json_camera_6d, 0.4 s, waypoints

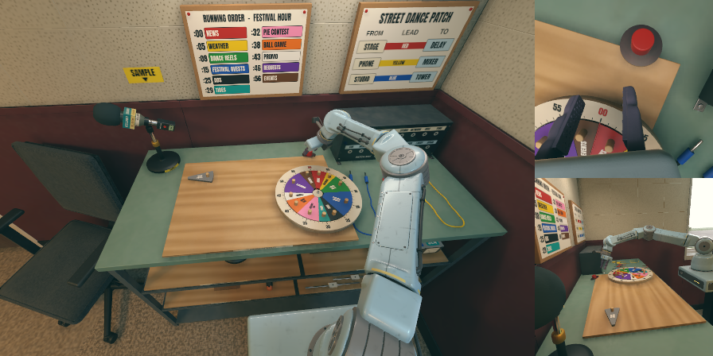R 209 -131 988, -25 38 89, 84 -38 39, 46. Camera 702, 0 -71 -71
{"arm": {"position": [0.209, -0.131, 0.988], "rotation": [-0.490, -0.842, 0.225, 0.836, -0.381, 0.394], "gripper": 0.046}}

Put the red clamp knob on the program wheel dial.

{"arm": {"position": [0.227, -0.158, 1.041], "rotation": [-0.100, -0.939, 0.331, 0.994, -0.079, 0.074], "gripper": 0.046}}
